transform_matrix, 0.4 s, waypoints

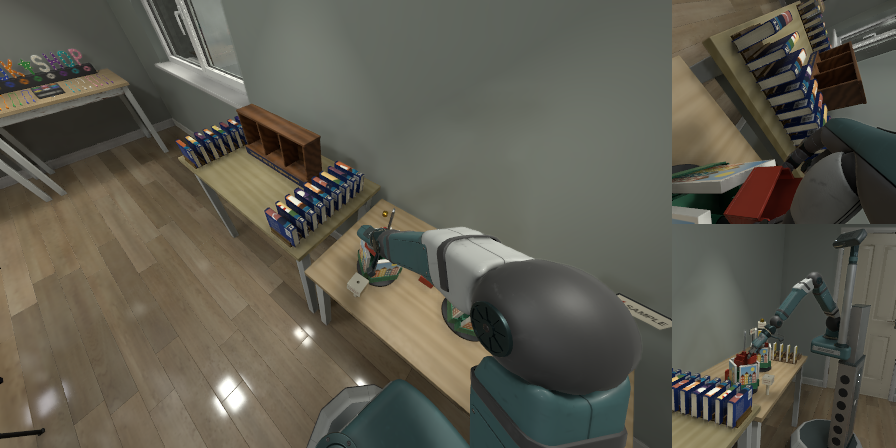R 345 523 233, 44 2 -90, -4 100 0, 37, tips 16 10 125, 15 78 125, 6 45 63. Base. Head 55 50. Camera -15 235 873, 37 52 -77, 81 -58 0
matrix: -0.897 -0.044 0.439 0.345 -0.038 0.999 0.022 0.523 -0.440 0.003 -0.898 0.233; gripper: 0.037; thumb: 0.016 0.010 0.125; index: 0.015 0.078 0.125; middle: 0.006 0.045 0.063
base: 0.000 0.000 0.000
head: 0.952 0.878

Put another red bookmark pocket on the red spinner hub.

matrix: -0.898 -0.044 0.438 0.347 -0.038 0.999 0.021 0.519 -0.438 0.003 -0.899 0.231; gripper: 0.022; thumb: 0.016 0.024 0.124; index: 0.016 0.065 0.124
